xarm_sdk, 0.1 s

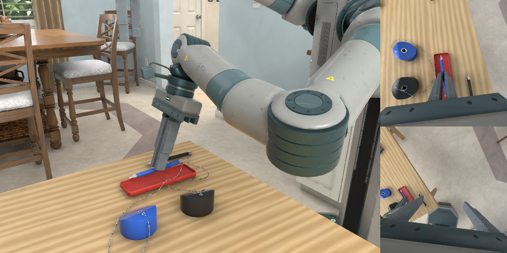R 676 83 311, 0 0 -100, 0 -100 0, 128. L 561 352 49, 28 19 -94, 61 -80 2, 8. Camera 433 1013 394, 8 -93 -36, -100 -8 -1
right.set_servo_cartesian([676.3, 82.5, 311.5, 179.9, 0.1, 0.0])
right.set_gripper_position(850)
left.set_servo_cartesian([561.0, 352.1, 49.4, 179.0, -19.7, 37.6])
left.set_gripper_position(53)

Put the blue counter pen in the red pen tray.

right.set_servo_cartesian([676.0, 82.6, 311.9, 180.0, 0.1, 0.0])
left.set_servo_cartesian([561.4, 351.1, 45.5, 179.5, -19.7, 37.0])
left.set_gripper_position(1)
